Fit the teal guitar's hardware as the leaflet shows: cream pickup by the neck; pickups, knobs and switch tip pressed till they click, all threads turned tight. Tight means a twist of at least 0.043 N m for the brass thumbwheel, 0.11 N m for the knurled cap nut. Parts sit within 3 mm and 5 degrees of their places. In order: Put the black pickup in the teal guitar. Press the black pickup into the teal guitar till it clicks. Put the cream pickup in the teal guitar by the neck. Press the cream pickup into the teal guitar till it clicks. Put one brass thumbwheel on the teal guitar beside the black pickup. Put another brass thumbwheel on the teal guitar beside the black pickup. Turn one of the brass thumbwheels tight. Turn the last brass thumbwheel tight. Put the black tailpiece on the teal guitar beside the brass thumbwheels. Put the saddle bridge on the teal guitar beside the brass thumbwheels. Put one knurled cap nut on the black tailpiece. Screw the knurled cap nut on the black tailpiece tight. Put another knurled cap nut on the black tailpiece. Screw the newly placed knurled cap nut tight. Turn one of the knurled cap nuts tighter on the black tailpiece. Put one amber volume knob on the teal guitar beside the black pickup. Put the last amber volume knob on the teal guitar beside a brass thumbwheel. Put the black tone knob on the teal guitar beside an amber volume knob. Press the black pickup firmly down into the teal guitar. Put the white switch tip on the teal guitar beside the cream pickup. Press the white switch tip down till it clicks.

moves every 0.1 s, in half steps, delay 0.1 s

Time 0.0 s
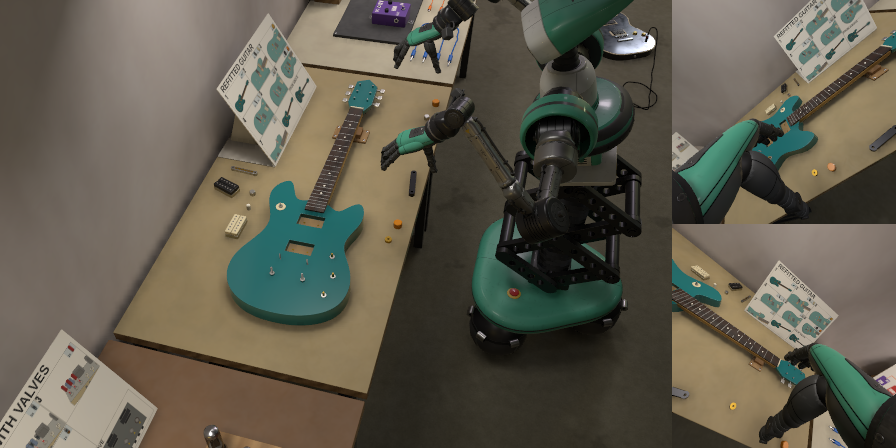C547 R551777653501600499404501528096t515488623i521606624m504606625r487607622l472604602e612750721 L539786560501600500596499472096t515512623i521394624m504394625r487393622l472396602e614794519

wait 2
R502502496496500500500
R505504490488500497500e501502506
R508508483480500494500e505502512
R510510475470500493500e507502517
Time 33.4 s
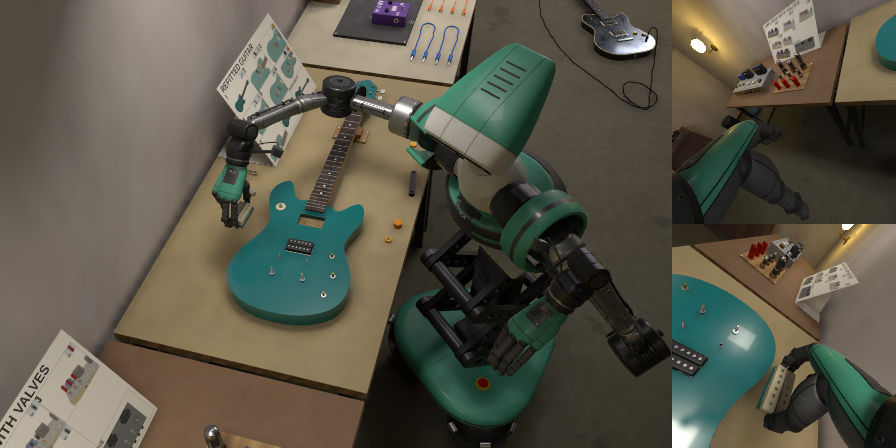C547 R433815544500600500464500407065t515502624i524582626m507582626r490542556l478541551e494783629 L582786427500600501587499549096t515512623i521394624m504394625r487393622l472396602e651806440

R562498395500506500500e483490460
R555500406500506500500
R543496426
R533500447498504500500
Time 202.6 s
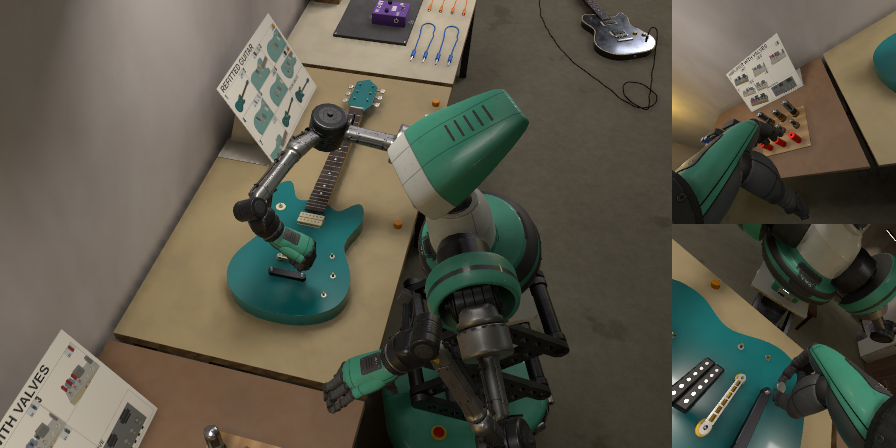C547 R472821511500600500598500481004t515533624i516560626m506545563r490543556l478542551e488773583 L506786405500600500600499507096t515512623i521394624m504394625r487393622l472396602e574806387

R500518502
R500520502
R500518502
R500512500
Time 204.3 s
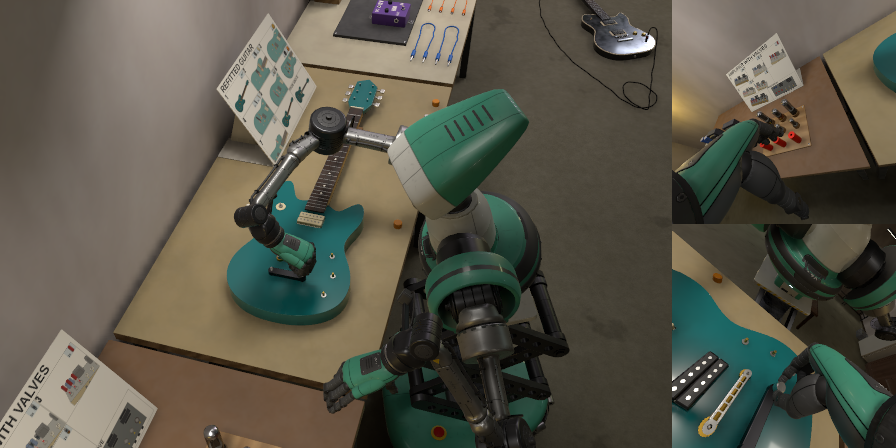C547 R472827512500600500598500480004t515533624i516560626m506545563r490543556l478542551e488776583 L506786405500600500600499507096t515512623i521394624m504394625r487393622l472396602e574806387

R502500502
hold
R502500500
R502500498
hold
R500500498
R498500498
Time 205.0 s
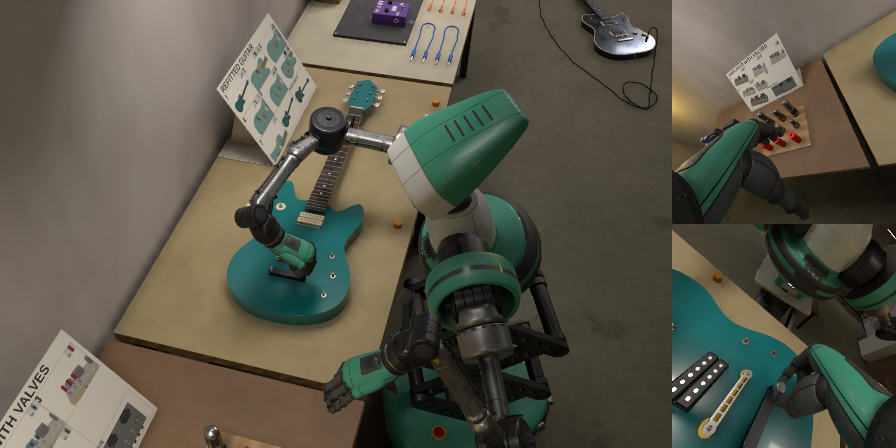C547 R472828512500600500598500480004t515533624i516560626m506545563r490543556l478542551e488776584 L506786405500600500600499507096t515512623i521394624m504394625r487393622l472396602e574806387

hold
R498500500
R498500502
R500500504
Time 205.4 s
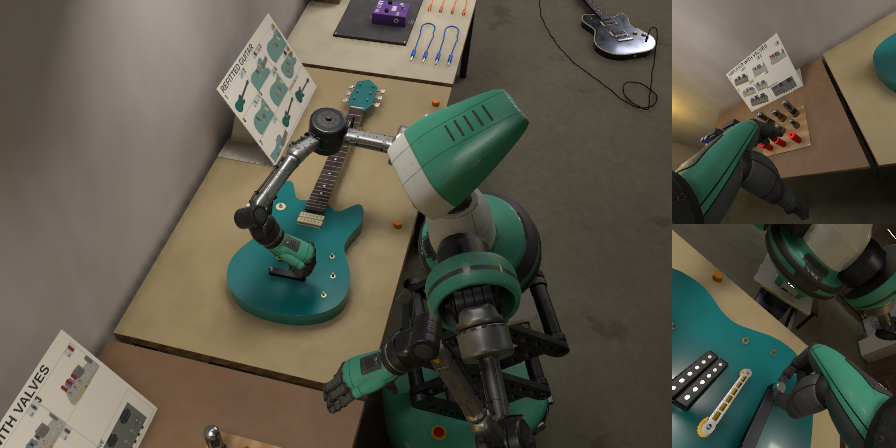C547 R472828512500600500598500480004t515534624i516560626m506545563r490543556l478542551e487776583 L506786405500600500600499507096t515512623i521394624m504394625r487393622l472396602e574806387

hold
R502500502
R502502498
hold
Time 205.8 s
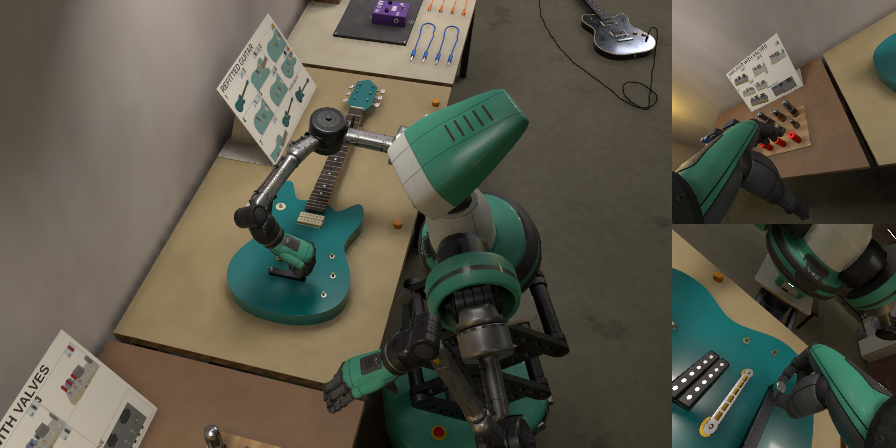C547 R472828512500600500598500480004t515534624i516560626m506545563r490543556l478542551e487777584 L506786405500600500600499507096t515512623i521394624m504394625r487393622l472396602e574806387

hold
hold
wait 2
R500502500
R500504500
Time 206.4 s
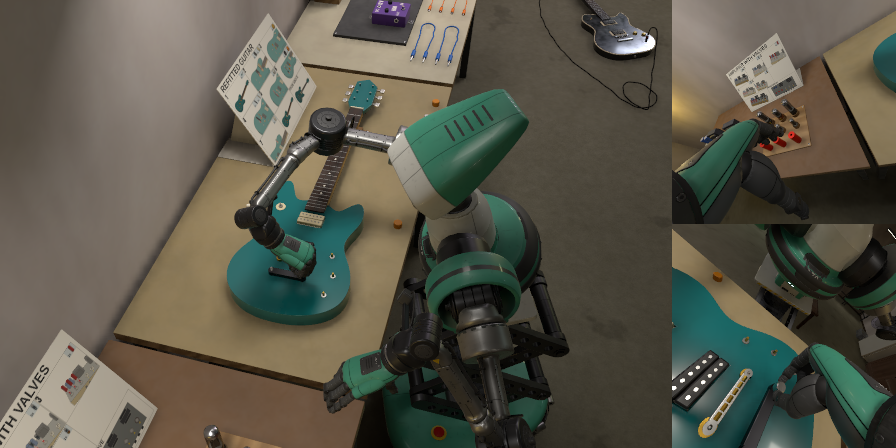C547 R472828512500600500598500480004t515533624i516560626m506545563r490543556l478542551e487777583 L506786405500600500600499507096t515512623i521394624m504394625r487393622l472396602e574806387

hold
hold
hold
R500500500500548502500t502512497i502488496e512490541
